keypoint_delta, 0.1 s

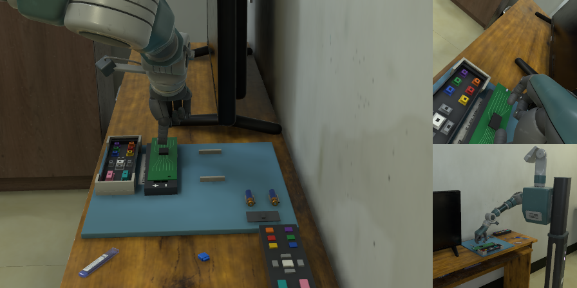R -105 462 1111, 0 100 -1, -6 1 100, 24, tips 16 19 106, 16 74 108, 7 43 74, -10 40 66, -21 39 59. Base. Camera 516, 0 39 92, 100 1 0

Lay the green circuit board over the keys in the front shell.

R500503500500500505500500496t500502499i500497499m500500500r500500500l500500500 B500500500
